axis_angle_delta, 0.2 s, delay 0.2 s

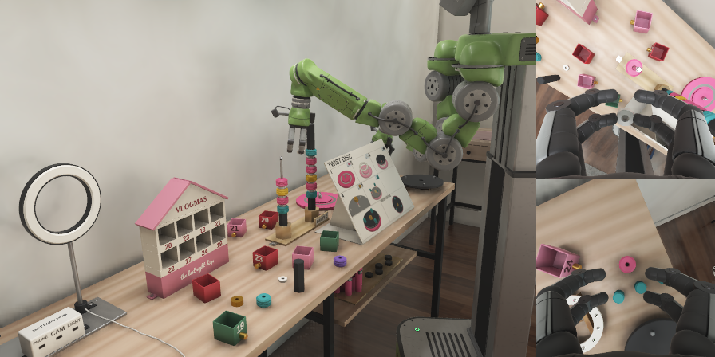R 291 -589 102, 21 -27 -94, -79 -61 0, 49, tips 18 -32 132, 18 32 131, -18 32 131, -18 -32 131. L 603 133 311, 14 2 -99, 8 -100 0, 19, tips 18 18 131, 18 -17 131, -18 -18 131, -18 18 130. Base. Camera 454 1598 674, 16 -94 -29, -99 -15 -4

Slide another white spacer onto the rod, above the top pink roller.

right position: 0.0 0.0 0.0; gripper: 4.9; thumb: 0.0 -0.1 0.0; index: 0.0 0.0 0.0; middle: 0.0 -0.1 -0.1; ring: 0.0 0.0 0.0
left position: 2.2 -1.6 0.0; rotation: -0.02 -0.08 -1.00 5.0; gripper: 1.9; thumb: 0.0 0.0 0.0; index: 0.0 -0.1 0.0; middle: 0.0 0.6 -0.2; ring: 0.0 -0.6 -0.2
